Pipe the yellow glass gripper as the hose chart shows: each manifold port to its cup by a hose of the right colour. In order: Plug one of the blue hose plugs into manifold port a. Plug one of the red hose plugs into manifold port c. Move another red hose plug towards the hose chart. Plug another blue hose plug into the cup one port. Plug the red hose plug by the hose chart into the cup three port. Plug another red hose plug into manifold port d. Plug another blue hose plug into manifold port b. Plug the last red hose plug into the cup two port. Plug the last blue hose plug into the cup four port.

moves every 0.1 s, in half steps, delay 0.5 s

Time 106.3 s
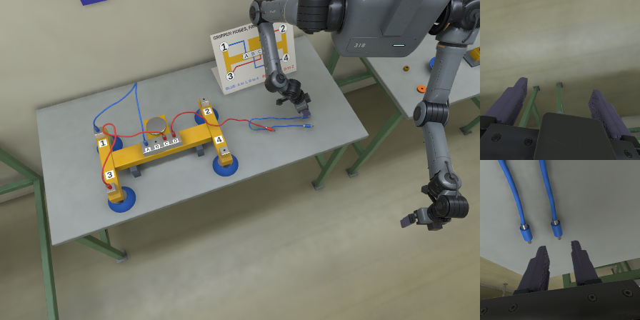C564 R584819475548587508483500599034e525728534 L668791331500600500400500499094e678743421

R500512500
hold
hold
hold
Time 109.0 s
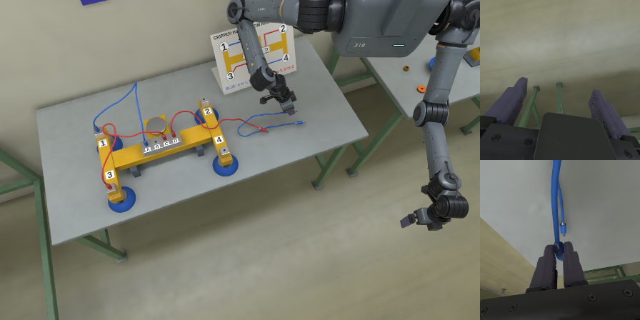C564 R562801463540591505478504598015e504718523 L668791331500600500400500499094e678743421

R402470456480494526500
R400474458480496528500e522506527
R398476457479498530500e526514526
R398478457477502529500
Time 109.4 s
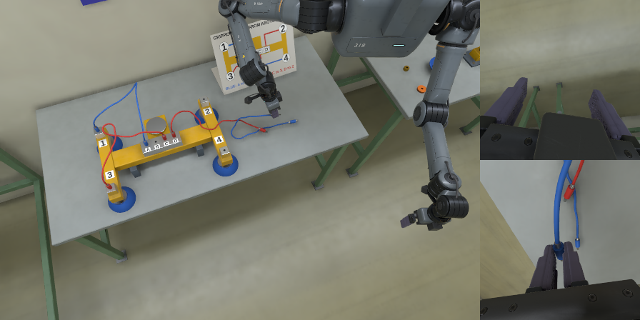C564 R539791451525597497470510595015e496710519 L668791331500600500400500499094e678743421

R393478458477506531500
R393480458477510529500e542542520
R395484459479512530500e554570509
R399486462482516528500e551572497
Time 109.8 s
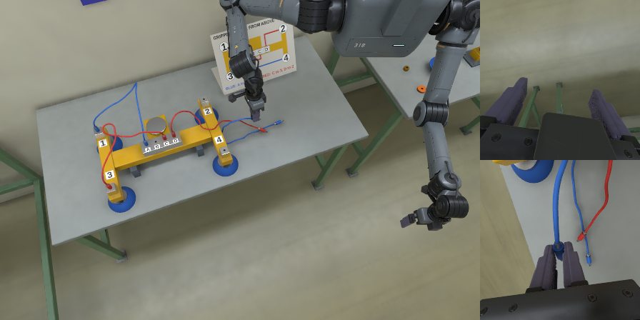C564 R516784441506598483463518591015e497708523 L668791331500600500400500499094e678743421

R400488464482522526500e548574484
R404492465485526525500e536564477
R409494469490528522500e516542473
R415496470494532521500
